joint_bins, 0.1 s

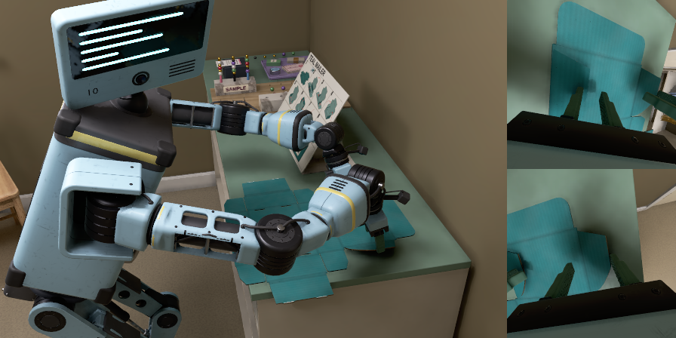R joints 103 19 -75 61 69 -77 40, 685 -134 43, 24 12 -96, 2 -99 -12, 67. L joints 99 14 -70 57 77 -66 35, 684 44 31, 23 -41 -88, -9 -91 40, 31. Torso joints 387. Base. Camera 233 -1115 918, 12 84 -53, 98 -17 -5

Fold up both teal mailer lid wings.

130 129 129 129 135 132 127 151 128 128 128 128 128 128 128 70 128 128 128 128
